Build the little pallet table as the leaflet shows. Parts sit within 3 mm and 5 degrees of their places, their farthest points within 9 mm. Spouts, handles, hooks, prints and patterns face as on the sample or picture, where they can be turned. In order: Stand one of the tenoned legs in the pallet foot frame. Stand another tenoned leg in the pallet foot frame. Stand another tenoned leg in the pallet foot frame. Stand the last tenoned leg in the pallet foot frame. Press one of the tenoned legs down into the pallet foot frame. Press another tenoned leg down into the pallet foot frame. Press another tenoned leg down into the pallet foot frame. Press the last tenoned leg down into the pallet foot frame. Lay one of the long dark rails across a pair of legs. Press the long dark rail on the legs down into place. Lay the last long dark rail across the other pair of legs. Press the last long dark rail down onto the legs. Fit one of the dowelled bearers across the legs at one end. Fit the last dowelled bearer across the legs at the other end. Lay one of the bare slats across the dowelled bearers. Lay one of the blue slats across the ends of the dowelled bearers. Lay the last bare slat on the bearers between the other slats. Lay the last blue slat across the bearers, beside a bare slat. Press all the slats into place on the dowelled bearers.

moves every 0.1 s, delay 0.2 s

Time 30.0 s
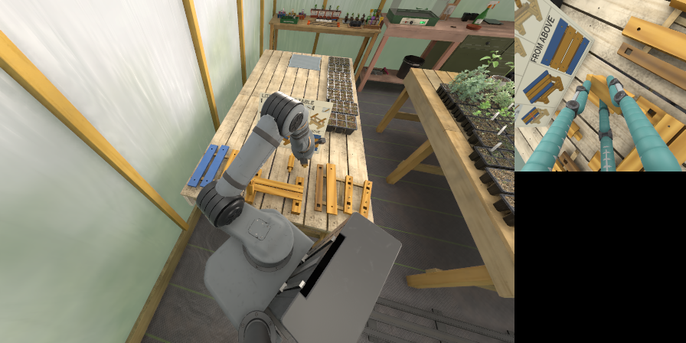C554 R560678397529586542586496449038e513566342

R491495474486488494500
R492496474486488495500
R492498474486488495500
R492499473486488494500
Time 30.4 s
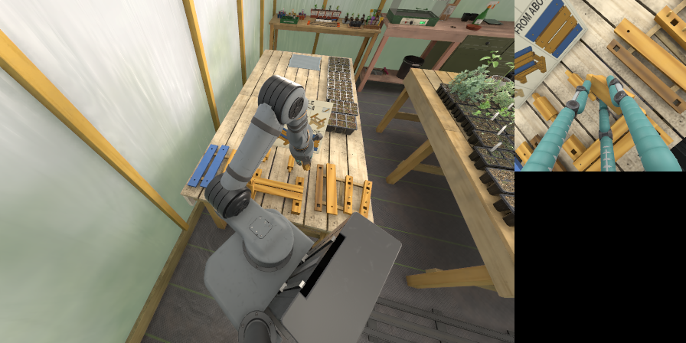C554 R556675386530591529592479468038e510558341

R491500473486489494500
R490500473486489494500
R491501473486489494500
R492502474486488494500
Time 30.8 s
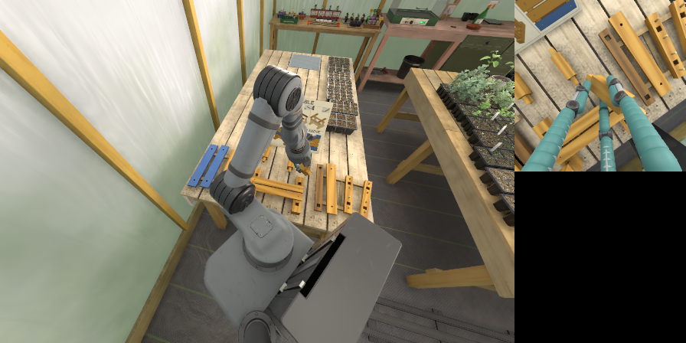C554 R553674375534593516594467490038e507554341

R492503474486488494500
R492504474486489494500
R492504474486489494500
R492505475487489494500
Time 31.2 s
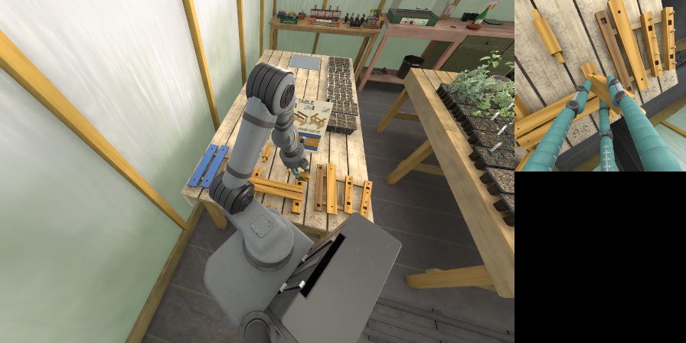C554 R549675363541591504590459514038e503554341

R492505476487489494500e488508501
R493506477486489494500
R493507478486489494500
R494509480487489494500
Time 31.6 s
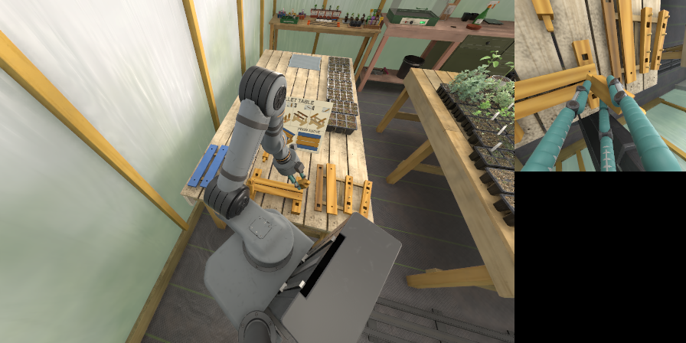C554 R545677353548587494582457538038e498557342

R494509481487489494500
R494510483486489494500
R495511487487489495500
R497511491488490495500
